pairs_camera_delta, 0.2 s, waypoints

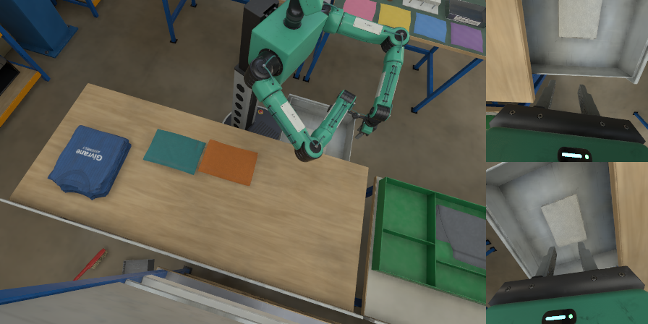R 500 -238 1437, -8 37 92, -42 83 -37, 41. L 659 -163 1416, -7 38 92, 41 -83 37, 43. Base. Camera 2123, 8 -37 -93

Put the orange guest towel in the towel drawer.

R: position x=+0 y=+0 z=+0 | L: position x=+0 y=+0 z=+0 | base forward=+0 left=+0 turn_left=-0.8
